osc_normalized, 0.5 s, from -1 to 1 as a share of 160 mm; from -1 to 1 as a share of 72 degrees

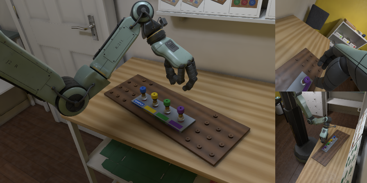R 634 -108 1002, 1 0 -100, 23 -97 0, 36, tips 19 28 148, 31 84 150, 8 84 150, -14 48 79. Base. Camera 142 -632 1473, 43 70 -57, 80 -58 -12

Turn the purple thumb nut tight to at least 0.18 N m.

[0.000, 0.003, 0.092, 0.003, 0.001, 0.036, 0.37, 0.000, 0.000, 0.000, 0.000, 0.000, 0.000, 0.000, 0.000, 0.000, 0.000, 0.000, 0.000, 0.000, 0.000, 0.000]
